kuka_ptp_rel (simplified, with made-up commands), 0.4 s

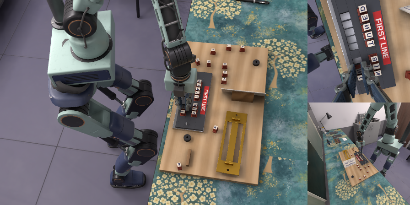R joints 0 32 -38 131 43 29 31, 329 -195 65, 1 0 -100, 97 -24 1, 13. Torso joints 324. Camera 319 -952 1270, -6 54 -84, 99 -5 -11

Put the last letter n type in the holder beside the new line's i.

PTP_REL {A1 0.21, A2 0.18, A3 0.30, A4 0.05, A5 0.31, A6 -0.24, A7 -0.26}
GRIP(9.3)
